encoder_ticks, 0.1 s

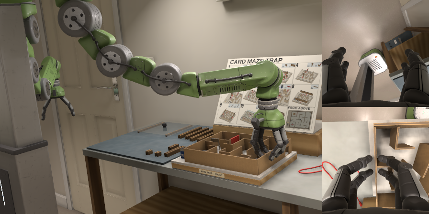R joints 55 34 19 40 142 116 -3, 405 -649 70, 0 1 -100, -1 100 2, 12, tips 18 -14 146, 18 14 146, -18 14 146, -18 -13 146. L joints 46 -24 70 66 120 147 -139, 341 466 138, 0 0 -100, 83 -55 0, 126, tips 18 74 147, 18 -74 147, -18 -74 147, -18 74 147. Torso joints 784. Base. Camera -624 -1189 462, 71 68 -18, 68 -73 -10
2668,2440,2261,2509,3662,3365,2009,12,18,-14,146,18,14,146,-18,14,146,-18,-13,146,2572,1775,2847,2801,3417,3724,463,126,18,74,147,18,-74,147,-18,-74,147,-18,74,147,784,0,0,2048

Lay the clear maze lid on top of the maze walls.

2669,2440,2262,2509,3663,3365,2009,17,18,-17,146,18,17,146,-18,16,146,-18,-17,146,2572,1775,2847,2801,3417,3724,463,126,18,74,147,18,-74,147,-18,-74,147,-18,74,147,784,0,0,2048
